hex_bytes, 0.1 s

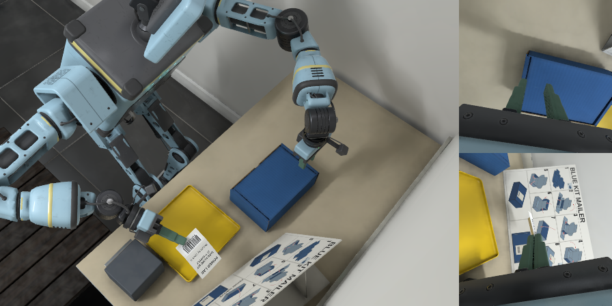R -90 1155 428, 88 35 -32, 28 -93 -24, 0. L 272 1192 699, 1 100 0, -69 1 -72, 31. Base. Camera 1330, 3 86 52, 100 -3 0

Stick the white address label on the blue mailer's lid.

91D82E8CB8037FB807F9E800800800800800800B6B800800800
